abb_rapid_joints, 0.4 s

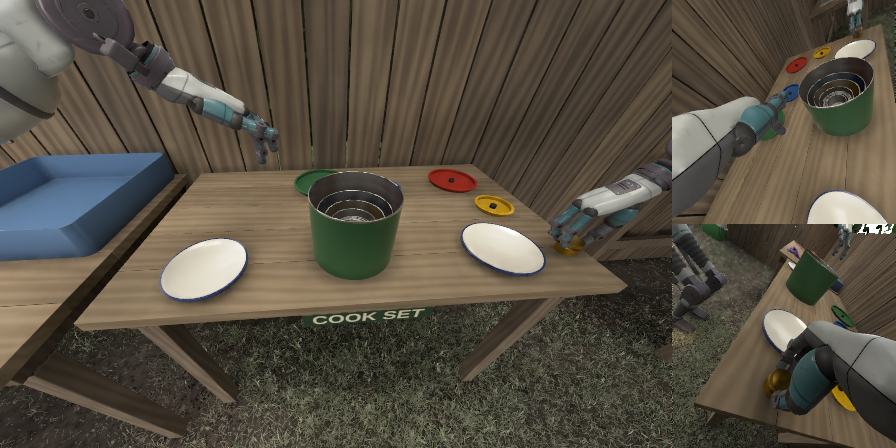R joints -40 99 72 76 132 -85 -92, 641 -634 47, 2 2 -100, 13 99 2, 37, tips 21 23 153, 33 80 155, 9 80 155. L joints 130 57 -72 109 96 -72 4, 723 175 240, 0 1 -100, -64 76 0, 0, tips 73 -128 91, 30 -112 155, 6 -160 147. Torso joints 276. Base. Head -4 39. Camera 265 -6 435, 77 -5 -63, -7 -100 0
T_ROB_R: MoveAbsJ [-40.3,99.1,72.0,75.9,131.7,-84.9,-91.5], vmax, fine, tool0;
T_ROB_R: g_MoveTo 36.8;
T_ROB_R: Set_thumb [21.0,23.0,153.4];
T_ROB_R: Set_index [33.0,80.2,154.9];
T_ROB_R: Set_middle [8.5,80.3,154.7];
T_ROB_L: MoveAbsJ [130.3,56.5,-72.4,108.8,96.1,-72.3,4.1], vmax, fine, tool0;
T_ROB_L: g_MoveTo 0.0;
T_ROB_L: Set_thumb [73.2,-128.1,91.1];
T_ROB_L: Set_index [29.8,-112.5,154.9];
T_ROB_L: Set_middle [5.7,-159.9,147.1];
Set_torso [275.9];
Set_base [0.0,0.0,0.0];
Set_head [-3.8,39.2];

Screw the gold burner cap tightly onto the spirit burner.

T_ROB_R: MoveAbsJ [-45.8,107.0,75.9,68.1,128.6,-103.5,-116.3], vmax, fine, tool0;
T_ROB_R: g_MoveTo 21.6;
T_ROB_R: Set_thumb [23.6,48.9,147.5];
T_ROB_R: Set_index [31.4,66.5,150.7];
T_ROB_R: Set_middle [8.1,69.1,150.2];
T_ROB_L: MoveAbsJ [129.1,56.6,-71.8,108.9,95.7,-72.2,4.0], vmax, fine, tool0;
T_ROB_L: Set_thumb [72.9,-128.3,91.0];
T_ROB_L: Set_index [29.8,-112.7,154.9];
T_ROB_L: Set_middle [5.6,-160.0,147.1];
Set_torso [280.5];
Set_base [-0.1,0.0,0.0];
